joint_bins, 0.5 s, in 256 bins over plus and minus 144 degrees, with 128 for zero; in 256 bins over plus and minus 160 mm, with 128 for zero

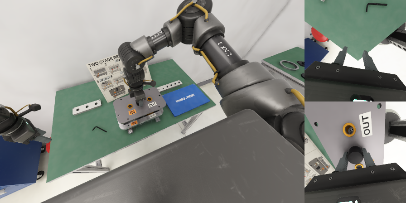R joints 103 11 -112 109 -68 6 95, 462 -88 174, 0 -1 -100, -100 -4 0, 42. L joints 113 56 -122 122 -72 4 95, 431 380 192, 0 -1 -100, -85 -53 1, 48. Torso joints 805. Base. Camera 118 -27 669, 52 -22 -82, -38 -92 0

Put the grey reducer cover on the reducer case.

127 126 127 127 129 127 128 74 128 128 128 128 128 128 128 110 128 128 128 128
